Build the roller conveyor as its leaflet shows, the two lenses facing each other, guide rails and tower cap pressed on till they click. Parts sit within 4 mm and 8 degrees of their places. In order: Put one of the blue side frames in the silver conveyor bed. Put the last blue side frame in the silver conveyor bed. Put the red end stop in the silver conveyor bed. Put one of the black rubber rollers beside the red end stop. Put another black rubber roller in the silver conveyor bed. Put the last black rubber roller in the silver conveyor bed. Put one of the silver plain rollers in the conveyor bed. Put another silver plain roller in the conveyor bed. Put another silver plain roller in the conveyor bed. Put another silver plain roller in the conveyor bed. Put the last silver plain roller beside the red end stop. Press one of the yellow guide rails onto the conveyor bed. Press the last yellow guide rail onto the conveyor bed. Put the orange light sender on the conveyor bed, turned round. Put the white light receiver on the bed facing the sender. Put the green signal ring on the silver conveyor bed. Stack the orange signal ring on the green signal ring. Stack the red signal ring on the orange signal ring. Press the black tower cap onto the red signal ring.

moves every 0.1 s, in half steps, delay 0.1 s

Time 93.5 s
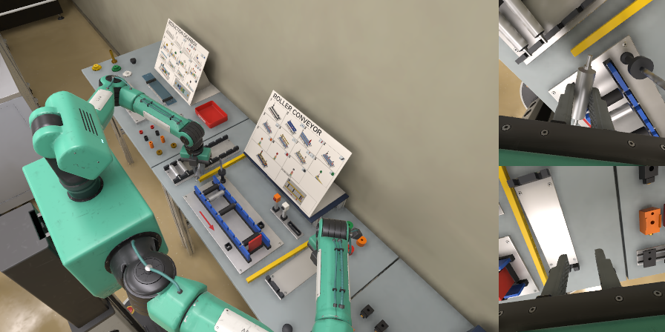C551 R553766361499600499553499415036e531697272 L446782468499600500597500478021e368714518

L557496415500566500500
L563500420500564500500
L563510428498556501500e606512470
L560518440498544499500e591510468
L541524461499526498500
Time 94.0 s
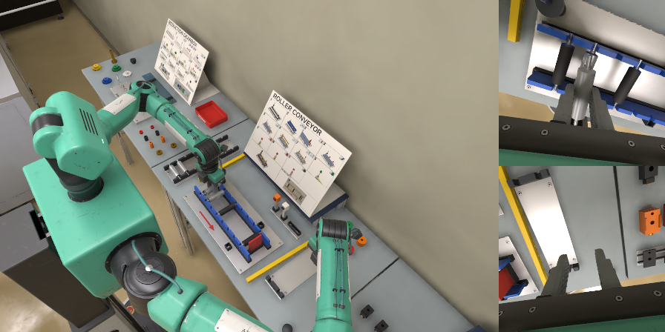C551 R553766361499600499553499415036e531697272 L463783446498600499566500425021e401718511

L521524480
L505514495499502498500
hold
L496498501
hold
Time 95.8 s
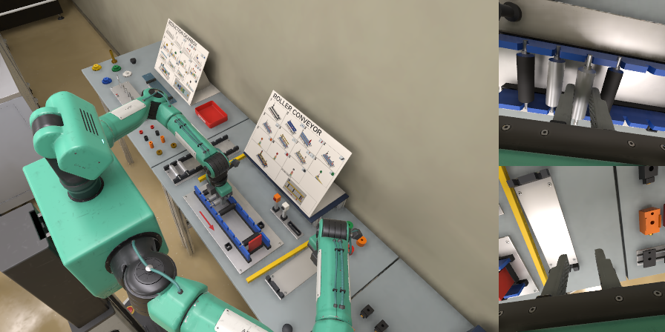C551 R553766361499600499553499415036e531697272 L468793442499600500560500420021e404723508

L498520501
L498516501
L496510501
hold
hold
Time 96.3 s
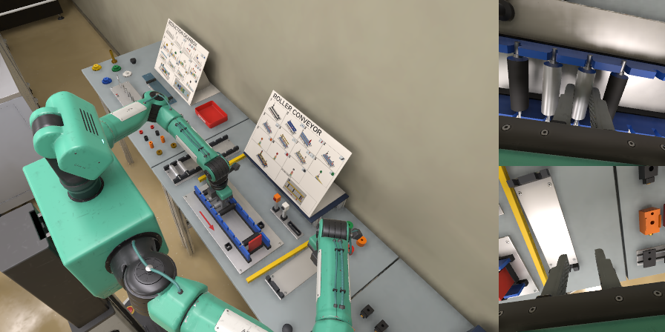C551 R553766361499600499553499415036e531697272 L468797442499600500560500420021e404725507

L498500501500500500510
L498500501500500500507
hold
hold
L496492501
L496478501
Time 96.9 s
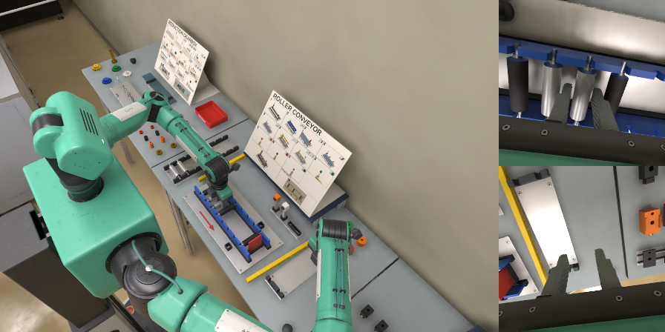C551 R553766361499600499553499415036e531697272 L468797442499600500560500420028e404726507

L495460504500498500500
L491442507500496500500e497468513
L480438518500486500503e481464520
L463446539500470500500e451470526
L447460556500454500500e422478532
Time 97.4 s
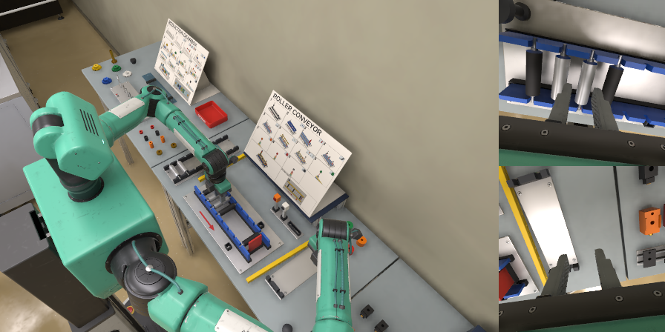C551 R553766361499600499553499415036e531697272 L466787444499600500563500423028e402720510

L436474568500442500500e407482530
L433482573500434500500
L433490573500432500500
L431496573500432500500
L433500573500434500500
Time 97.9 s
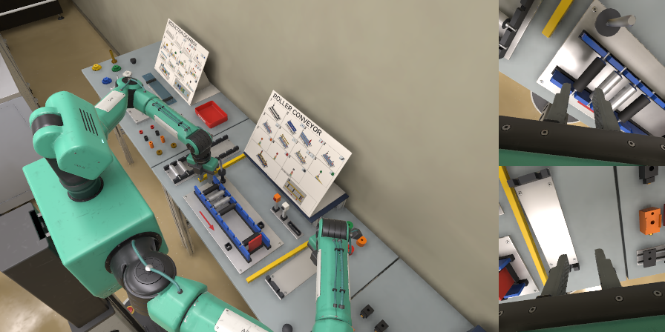C551 R553766361499600499553499415036e531697272 L451780461500600500593500464031e378715517

L434502575500432500500
L432506575500432500500e401472496
L433512573500434500500
L435516570500434500500
L438522567501438502500
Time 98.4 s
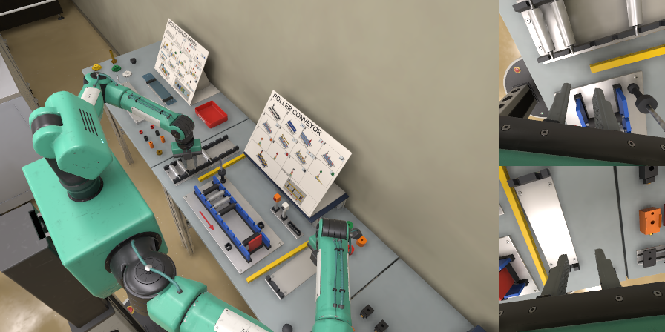C551 R552766361499600499553499415036e531697272 L434782480500600499597500524031e350710517

L443528564500448500500
L456532550500464500500
L471532531502482499500
L489522511502494499500
hold
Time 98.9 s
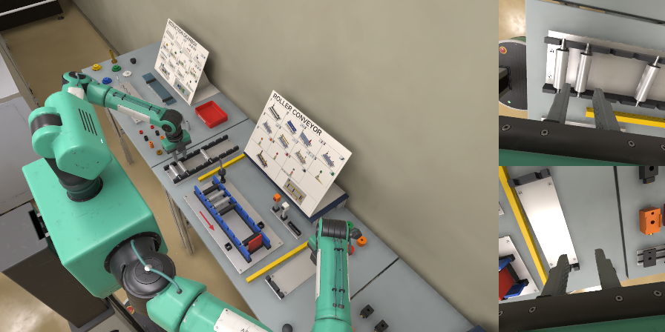C551 R552766361500600499553499415036e531697272 L422789494500600499580501560031e335706513

L499500498
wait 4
L499498498
hold
L499498498
hold
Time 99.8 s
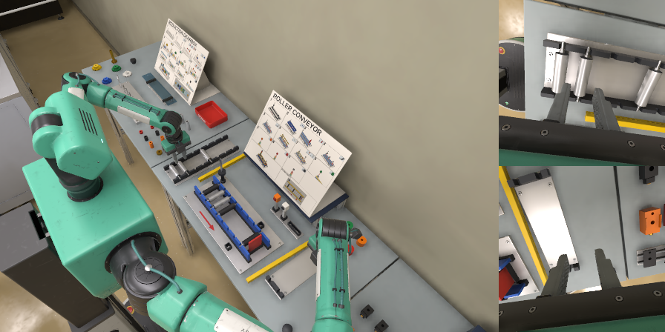C551 R553766361500600499553499415036e531697272 L421790494500600500580500560031e334707513

hold
L500510500
L499524502
L499538502500502500500
L498546501
L498546501
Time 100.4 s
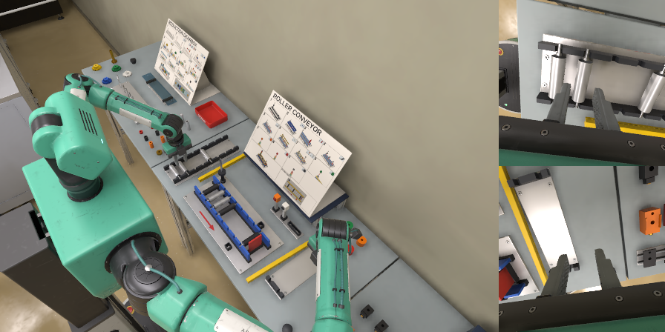C551 R553766361500600499553499415036e531697272 L422796495500600500580500560031e336708513

L498538499
L499530498500500500500
L499522498
L498512499
hold
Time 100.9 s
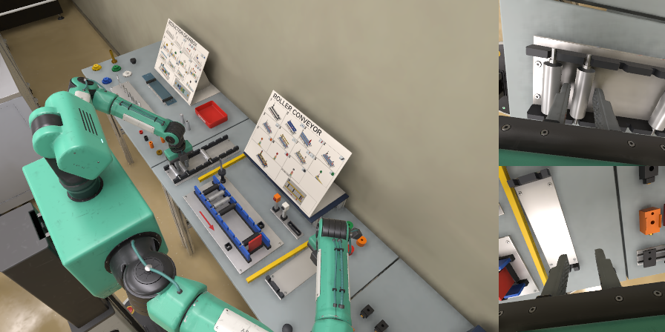C551 R553766361500600499553499415036e531697272 L422805495499600500580501560031e338712513

hold
L500498500500500500469
hold
hold
hold
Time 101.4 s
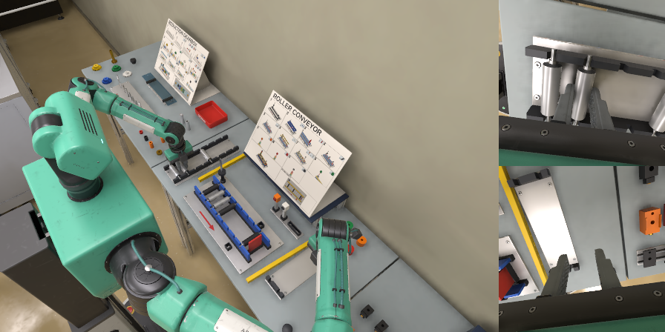C551 R552766361500600499553499415036e531697272 L422805495499600499580501560021e338713513

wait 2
L498484499
L499466498e499480504
L506444490500502500500e502476506
L516432477500508500500e510486506
L539434447500524500500e538504510
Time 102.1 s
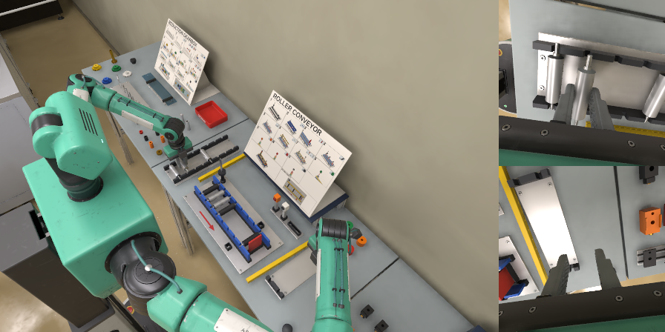C551 R552766361500600499553499415036e531697272 L423797494499600500581501559021e338709514

L563444420500542500500e577520516
L579456403500556500500e607528518
L583466398500564500500e626532512
L584474393500568500500e638532505
L584476393500568500500e646526496
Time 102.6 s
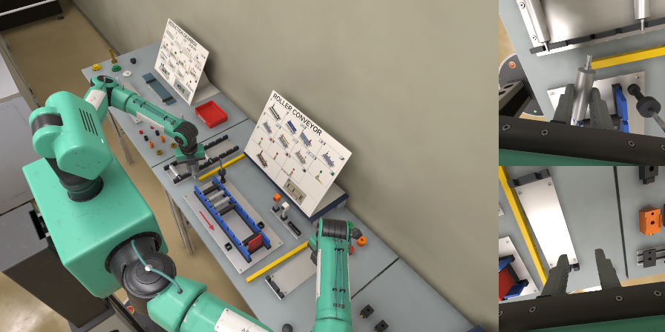C551 R553766361499600499553499415036e531697272 L441785472499600500598501518021e357714517

L584480393498568501500e648518488
L584484393498568501500e651516474
L586490393500568500500e649514462
L588492392499568498500e646510451
L584496393499568498500e636506443
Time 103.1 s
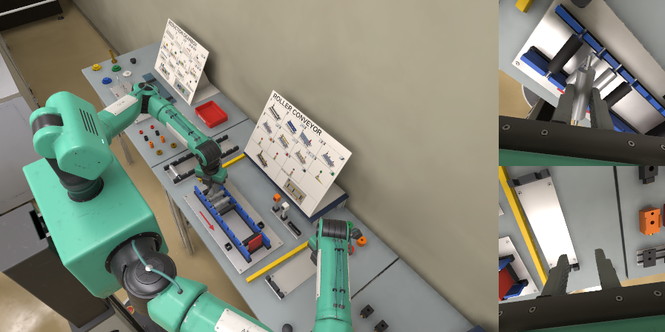C551 R553766361500600499553499415036e531697272 L464782444499600500591501458021e396719512

L581502396499566498500e627504435
L579508403499554498500
L568516417499538498500
L545524444500522500500
L521524471
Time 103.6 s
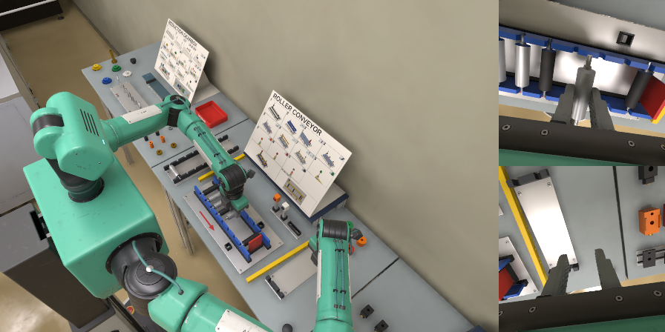C551 R553766361499600499553499415036e531697272 L484784420499600500561501421021e427721496

L506514490498502499500
hold
hold
hold
hold
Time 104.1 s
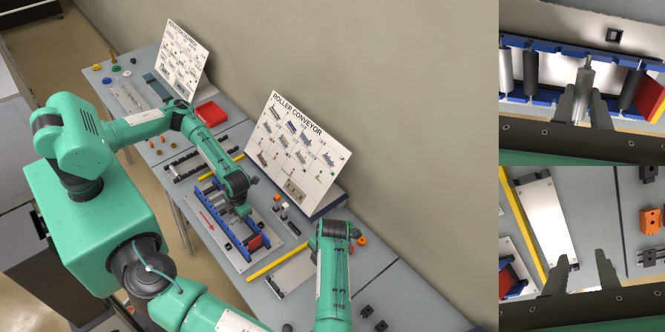C551 R553766361499600499553499415036e531697272 L486787417499600499560500420021e430723492

hold
L496498501
L495498504
hold
hold
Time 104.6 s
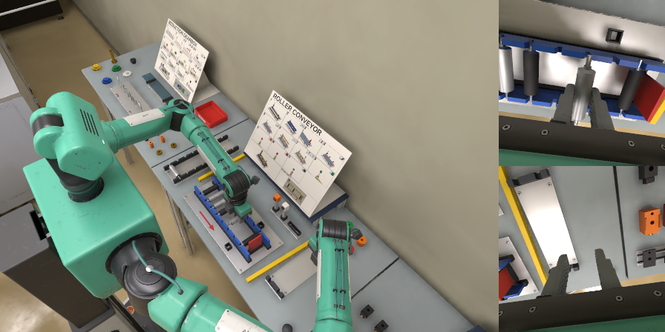C551 R553766361499600499553499415036e531697272 L486787418499600499560500420021e430723492

hold
L496510499
L495522497
L496528499
L496526501
L496524501
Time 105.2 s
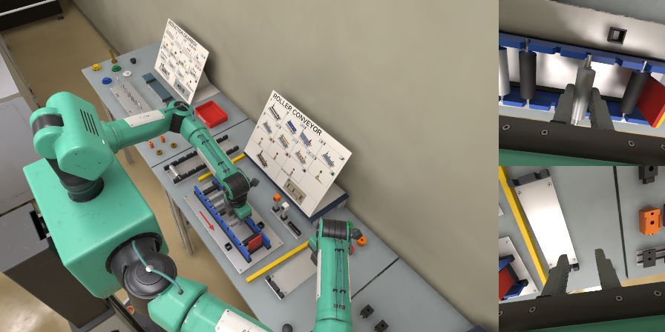C551 R553766361499600499553499415036e531697272 L486791417499600499560500420021e430725492

L498522501
L498520499
L498516499
L498510501
Le504494499
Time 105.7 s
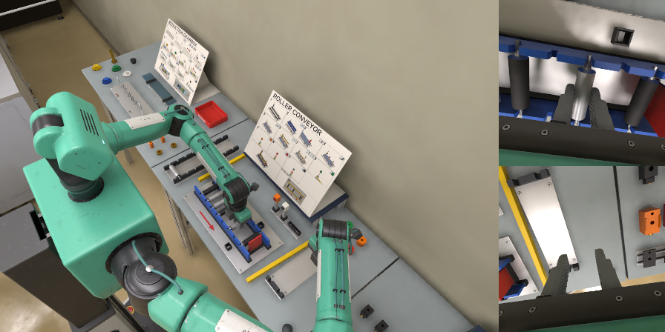C551 R553766361499600499553499415036e531697272 L485797417499600499560500420021e429729491

hold
hold
L496500501500498500510
L496500501500500500507
L496500501500500500500
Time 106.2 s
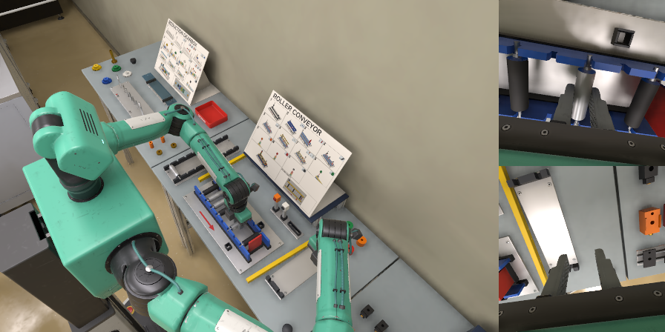C551 R553766361499600499553499415036e531697272 L486797417499600499560500420021e429728491

L498498499
L498496499
L498484499
L496468501
L489450505500498500500
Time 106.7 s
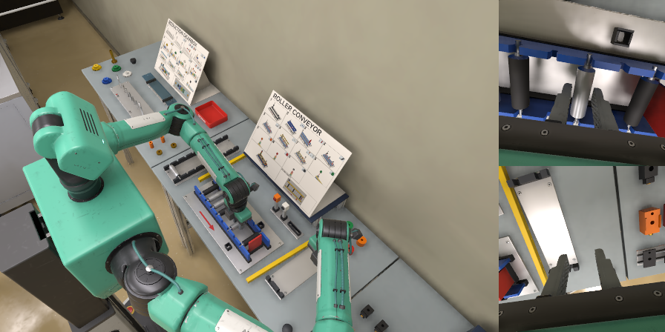C551 R553766361499600499553499415036e531697272 L486796417499600499560500420028e429727491

L474440511500496500503
L447444532500484500500
L416454555500470500500e429480559
L401468576500456500500e400484572
L396478589500444500500e381486571
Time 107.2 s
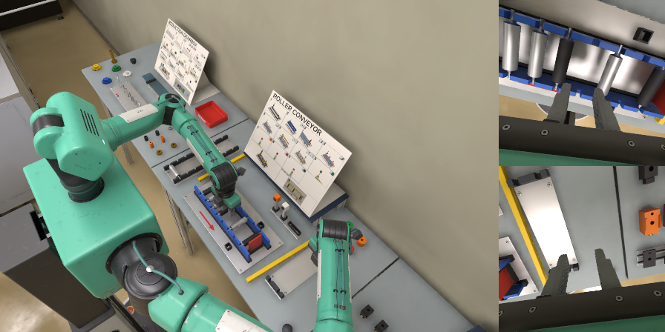C551 R553766361499600499553499415036e531697272 L471782428500600499575500433031e416721503

L405486597501440502500
L411490606501438502500
L423496611501438502500
L432500619500438500500e359474531
L444502626500438500500e363466524
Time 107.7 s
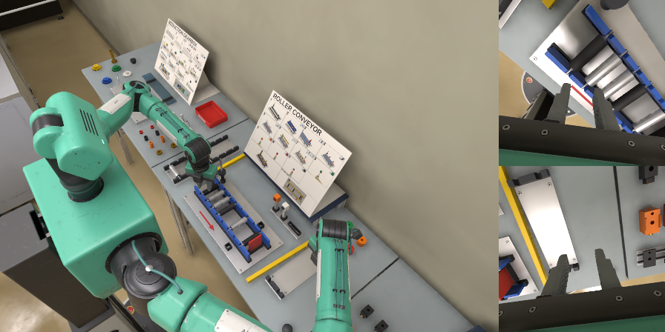C551 R553766361499600499553499415036e531697272 L451780452499600499597500477031e387718515

L455504627500438500500
L466508630500438500500
L477510633502438499500
L492514633502440499500
L502518632501442502500
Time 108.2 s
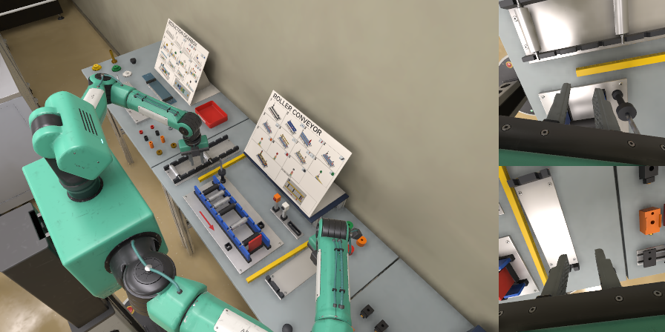C551 R552766361500600499553499415036e531697272 L442782486500600499595500532031e357711517

L511524620500454500500e496498499
L517528603502468499500e509500502
L515528568502482499500
L510524535
L503514512
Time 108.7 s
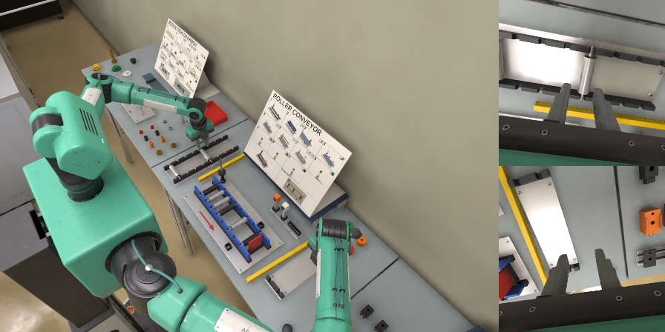C551 R553766362499600499553499415036e531697272 L445789512499600499580501560031e354711517

hold
hold
hold
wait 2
L499498498
L501498498
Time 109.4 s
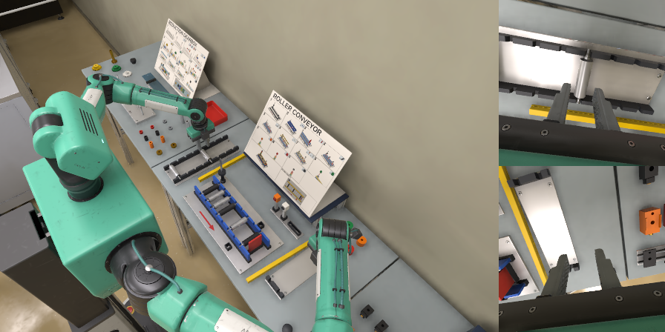C551 R553766361499600499553499415036e531697272 L445791513499600499580501560031e355712517

hold
L499498498
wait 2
L499510498
L500522500
L500538500
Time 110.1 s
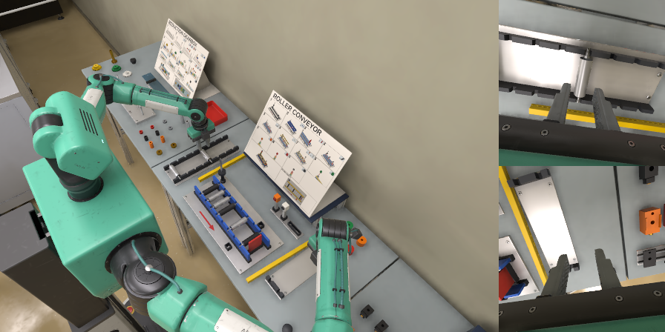C551 R552766361500600499553499415036e531697272 L445791512499600499580501560031e355712517

L499548498
L499548498
L498538501
L498530499
L498522499
